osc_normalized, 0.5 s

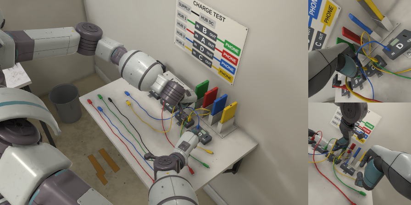R 608 -248 899, 55 15 -82, 79 20 57, 10, tips 24 37 133, 26 80 136, 9 54 93. L 730 -38 871, 0 37 -93, -100 1 0, 0, tips 24 -50 152, 26 -71 154, 9 -54 93. Base. Camera 73 -696 1882, 41 55 -73, 80 -60 0

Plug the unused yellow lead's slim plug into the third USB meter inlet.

[0.000, 0.000, 0.000, 0.000, 0.000, 0.000, 0.83, 0.000, 0.000, 0.000, 0.000, 0.000, 0.000, 0.000, 0.000, 0.000, -0.004, -0.004, -0.008, 0.000, 0.000, 0.000, 1.00, 0.000, 0.000, 0.000, 0.000, 0.000, 0.000, 0.000, 0.000, 0.000, 0.000, 0.000, 0.000]
